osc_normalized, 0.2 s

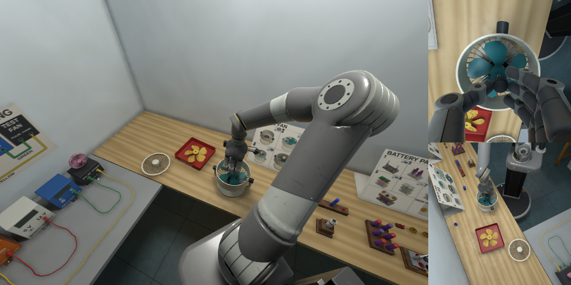R 426 -204 185, -3 5 -100, -66 75 6, 25, tips 0 -23 175, 30 18 177, 0 25 178, -30 19 177. Base. Head -27 46. Camera 12 120 891, 62 -31 -72, -45 -89 0

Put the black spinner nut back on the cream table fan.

[0.000, -0.005, -0.014, -0.001, -0.002, 0.012, 0.87, 0.000, 0.000, 0.000, 0.000, 0.000, 0.000, 0.000, 0.000, 0.000, 0.000, 0.000, 0.000, 0.000, 0.000, 0.000, 0.000, 0.000]
